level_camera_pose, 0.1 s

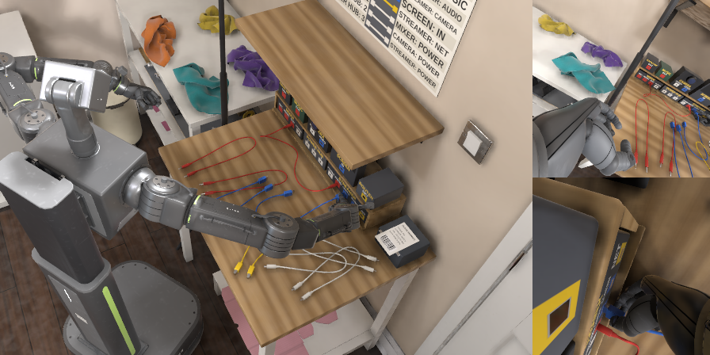R 302 1357 997, -5 16 99, 8 98 -16, 7, tips 13 30 104, 19 50 105, 6 48 105, -9 36 47, -19 35 43. L -319 1208 1236, 61 47 -63, -49 -40 -77, 10, tips 15 -23 91, 15 -56 92, 6 -36 62, -8 -34 55, -18 -32 50. Base. Camera 1395, 3 78 62, 100 -4 0
R575839499495516599508598484007t500500500i500500500m500500500r500500500l500500500 L420802559561547437451460423010t500500500i500500500m500500500r500500500l500500500 B500500500

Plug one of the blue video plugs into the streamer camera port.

R576839500496514599509599486000t505536478i498482491m498482489r500500501l501499501 Lt501500500m500500499
